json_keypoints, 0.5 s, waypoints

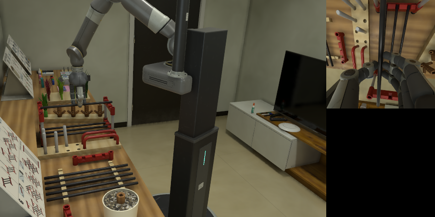R 500 293 226, -8 4 -100, 89 -44 -9, 8, tips 0 -18 175, 30 14 178, 0 14 178, -30 14 178. Base. Camera -872 1225 846, 59 -72 -36, -75 -65 6
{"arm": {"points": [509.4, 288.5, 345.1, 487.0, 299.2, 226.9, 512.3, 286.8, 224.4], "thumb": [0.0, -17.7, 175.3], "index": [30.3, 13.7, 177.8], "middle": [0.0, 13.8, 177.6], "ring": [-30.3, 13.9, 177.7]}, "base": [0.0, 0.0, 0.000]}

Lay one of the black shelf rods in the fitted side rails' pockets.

{"arm": {"points": [510.0, 290.7, 321.4, 492.1, 299.6, 202.6, 509.9, 290.6, 200.9], "thumb": [0.0, -9.3, 172.0], "index": [30.3, 8.7, 176.1], "middle": [0.0, 8.9, 176.0], "ring": [-30.3, 9.7, 176.0]}}
